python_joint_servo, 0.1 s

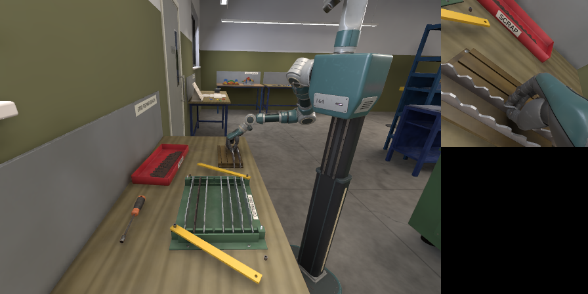R joints -48 14 52 107 53 -47 -16, 158 -523 48, 1 0 -100, 87 -49 1, 0, tips 15 42 124, 25 53 126, 6 53 125, -9 40 63, -21 39 57. Torso joints 878. Base. Camera 857 453 553, -49 -79 -38, -85 52 2
arm.servo_j([-0.830, 0.251, 0.900, 1.875, 0.926, -0.819, -0.274])
arm.gripper.move(0.000)
arm.move_thumb(0.015, 0.042, 0.124)
arm.move_index(0.025, 0.053, 0.126)
arm.move_middle(0.006, 0.053, 0.125)
arm.move_ring(-0.009, 0.040, 0.063)
arm.move_little(-0.021, 0.039, 0.057)
torso.move(0.878)
base.move(0.000, 0.000, 0.000)

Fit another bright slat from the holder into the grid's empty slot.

arm.servo_j([-0.852, 0.255, 0.926, 1.924, 0.930, -0.852, -0.245])
arm.move_thumb(0.023, 0.088, 0.088)
arm.move_index(0.016, 0.025, 0.110)
arm.move_middle(0.004, 0.028, 0.108)
arm.move_ring(-0.010, 0.040, 0.061)
arm.move_little(-0.020, 0.040, 0.054)
